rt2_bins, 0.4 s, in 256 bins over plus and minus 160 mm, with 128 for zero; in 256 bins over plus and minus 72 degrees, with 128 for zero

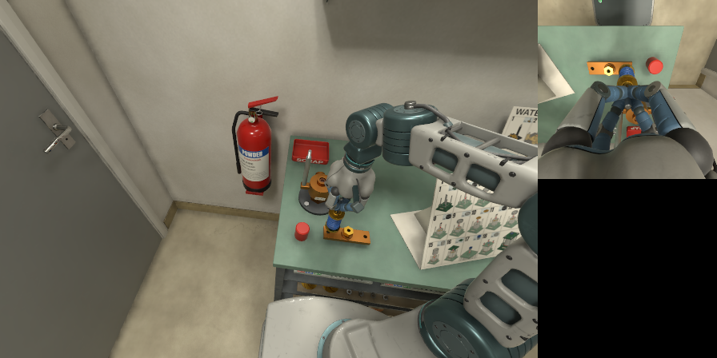R 395 31 1013, 0 0 -100, 72 70 0, 3, tips 0 -8 156, 9 0 157, 0 14 158, -13 0 157. Base. Camera 16 173 1559, 62 8 -78, 13 -99 0

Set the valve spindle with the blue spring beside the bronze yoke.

0 128 128 122 128 128 128 255 128 128 128 128 129 128 128 127 127 128 129 128 128 128 128
